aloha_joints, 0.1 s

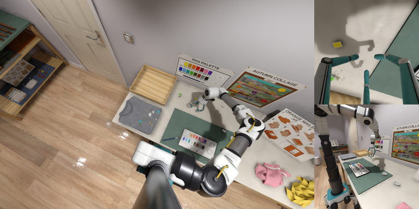R joints 75 32 -109 66 -82 59 38, 561 -133 868, -7 13 -99, -99 10 8, 52, tips 0 -32 200, 28 16 200, -28 16 200. Torso joints 539. Base. Camera 27 14 2038, 33 15 -93, 40 -92 -1
[1.303, 0.555, -1.906, 1.152, -1.436, 1.032, 0.669, 0.29, 0.000, -0.032, 0.200, 0.028, 0.016, 0.200, -0.028, 0.016, 0.200, 0.539, 0.000, 0.000, 0.000]

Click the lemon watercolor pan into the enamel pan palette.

[1.251, 0.360, -1.845, 0.749, -1.347, 1.111, 0.338, 0.29, 0.000, -0.032, 0.200, 0.027, 0.016, 0.200, -0.028, 0.016, 0.200, 0.539, 0.000, 0.000, 0.000]
